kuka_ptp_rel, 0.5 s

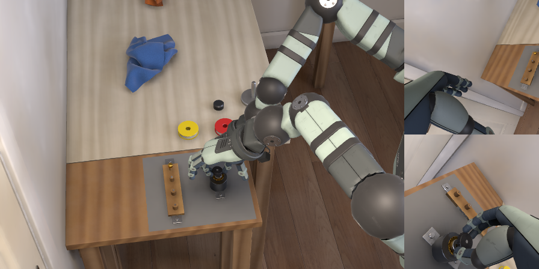R joints 117 20 46 107 32 19 -29, 528 -64 63, 1 0 -100, 93 37 1, 23, tips 13 22 104, 20 57 105, 5 58 105, -9 35 49. L joints 157 26 53 114 59 -16 -7, 478 129 319, 0 0 -100, -100 0 0, 81, tips 13 10 103, 18 -89 104, 3 -89 105, -11 -90 102. Torso joints 714. Base. Camera 309 871 1327, 17 -63 -76, -97 -24 -2

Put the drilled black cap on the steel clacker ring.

R: PTP_REL {A1 -0.69, A2 0.03, A3 -0.42, A4 0.24, A5 -0.55, A6 0.92, A7 -0.21}
R: GRIP(8.6)
